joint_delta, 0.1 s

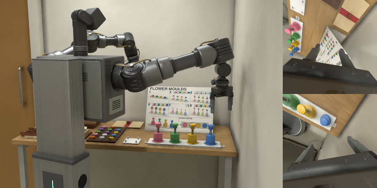R joints 123 58 -129 86 -81 17 -123, 503 -538 212, 1 0 -100, 83 -56 1, 110. L joints 114 -4 -114 53 -68 36 91, 657 3 302, 11 -22 -97, 88 47 0, 63. Torso joints 731. Base. Camera -1122 -854 574, 89 42 -17, 43 -90 -1

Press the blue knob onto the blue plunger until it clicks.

R506510495493493498481500 L500502500501500499500500 B500500500
